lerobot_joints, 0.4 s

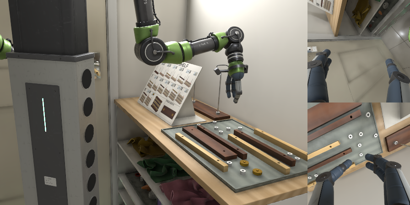R joints 55 2 102 -32 -105 -83, 278 -572 169, 18 -1 -98, 92 36 16, 31, tips 0 -25 146, 12 23 146, -12 24 147. L joints -9 -48 111 0 -53 -1, 237 193 66, 75 -13 -64, -63 11 -77, 126, tips 0 75 145, 12 -74 147, -12 -74 147. Torso joints 790. Base. Camera -929 -583 475, 92 27 -28, 29 -96 2
{"right_j1.pos": 55.4, "right_j2.pos": 1.8, "right_j3.pos": 101.5, "right_j4.pos": -31.7, "right_j5.pos": -104.6, "right_j6.pos": -82.9, "right_grip.pos": 25, "right_thumb_x.pos": 0.0, "right_thumb_y.pos": -25.1, "right_thumb_z.pos": 145.9, "right_index_x.pos": 11.5, "right_index_y.pos": 23.3, "right_index_z.pos": 146.5, "right_middle_x.pos": -11.5, "right_middle_y.pos": 23.7, "right_middle_z.pos": 146.8, "left_j1.pos": -9.1, "left_j2.pos": -48.1, "left_j3.pos": 110.8, "left_j4.pos": 0.4, "left_j5.pos": -52.6, "left_j6.pos": -1.0, "left_grip.pos": 100, "left_thumb_x.pos": 0.0, "left_thumb_y.pos": 75.1, "left_thumb_z.pos": 145.5, "left_index_x.pos": 11.5, "left_index_y.pos": -74.0, "left_index_z.pos": 146.6, "left_middle_x.pos": -11.5, "left_middle_y.pos": -74.0, "left_middle_z.pos": 146.6, "t1.pos": 790.3, "forward.pos": 0.0, "left.pos": 0.0, "turn_left.pos": 0.0}

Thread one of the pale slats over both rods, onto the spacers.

{"right_j1.pos": 69.2, "right_j2.pos": 3.5, "right_j3.pos": 89.7, "right_j4.pos": -25.7, "right_j5.pos": -107.9, "right_j6.pos": -59.1, "right_grip.pos": 25, "right_thumb_x.pos": 0.0, "right_thumb_y.pos": -25.2, "right_thumb_z.pos": 145.8, "right_index_x.pos": 11.5, "right_index_y.pos": 23.0, "right_index_z.pos": 146.4, "right_middle_x.pos": -11.5, "right_middle_y.pos": 23.8, "right_middle_z.pos": 146.7, "left_j1.pos": -9.2, "left_j2.pos": -48.1, "left_j3.pos": 110.8, "left_j4.pos": 0.3, "left_j5.pos": -52.6, "left_j6.pos": -0.8, "left_grip.pos": 100, "left_thumb_x.pos": 0.0, "left_thumb_y.pos": 75.2, "left_thumb_z.pos": 145.4, "left_index_x.pos": 11.5, "left_index_y.pos": -74.1, "left_index_z.pos": 146.5, "left_middle_x.pos": -11.5, "left_middle_y.pos": -74.1, "left_middle_z.pos": 146.5, "t1.pos": 790.3, "forward.pos": 0.1, "left.pos": 0.0, "turn_left.pos": 0.0}
